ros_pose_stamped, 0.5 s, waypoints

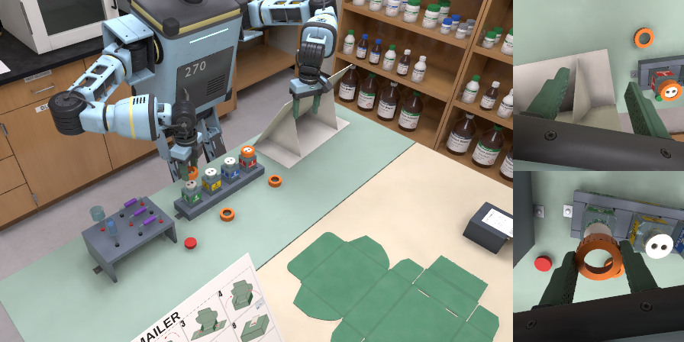R 383 -315 164, -1 0 -100, -39 92 0, 46. L 502 90 261, 0 0 -100, -36 -93 0, 62. Base. Camera 1244 -887 1044, -53 54 -65, 70 71 2
right_pose: {position: {x: 0.3834, y: -0.3152, z: 0.1643}, orientation: {x: 0.198, y: -0.980, z: -0.002, w: 0.004}}
right_gripper: {position: 0.0462}
left_pose: {position: {x: 0.5021, y: 0.0897, z: 0.2615}, orientation: {x: 0.983, y: -0.181, z: 0.001, w: 0.001}}
left_gripper: {position: 0.0624}
base: {forward: 0.0000, left: 0.0000, turn_left: 0.000}

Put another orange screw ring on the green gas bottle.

right_pose: {position: {x: 0.3799, y: -0.3168, z: 0.1233}, orientation: {x: 0.198, y: -0.980, z: -0.002, w: 0.003}}
right_gripper: {position: 0.0363}
left_pose: {position: {x: 0.5021, y: 0.0896, z: 0.2613}, orientation: {x: 0.983, y: -0.181, z: 0.001, w: 0.001}}
base: {forward: 0.0002, left: 0.0002, turn_left: 0.000}
